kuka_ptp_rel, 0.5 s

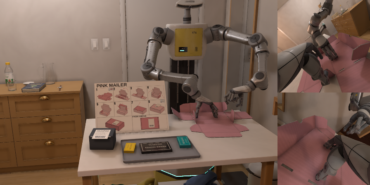R joints 48 26 -58 81 77 -55 -40, 627 1 17, 1 2 -100, 3 100 2, 103, tips 9 -7 133, 25 113 135, 6 112 135, -11 114 131. L joints 77 43 -123 62 14 51 53, 675 152 96, -1 -27 -96, 5 96 -27, 30, tips 14 -19 122, 16 -83 123, 7 -47 80, -11 -44 72. Torso joints 806. Base. Camera 2360 -526 633, -97 6 -25, 6 100 -2

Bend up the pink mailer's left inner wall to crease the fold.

R: GRIP(103.6)
R: SET_middle({middle_x -0.1, middle_y 1.0, middle_z 0.0})
L: PTP_REL {A1 -4.71, A2 7.30, A3 -0.99, A4 2.79, A5 -4.84, A6 -0.10, A7 -5.12}
L: GRIP(29.5)
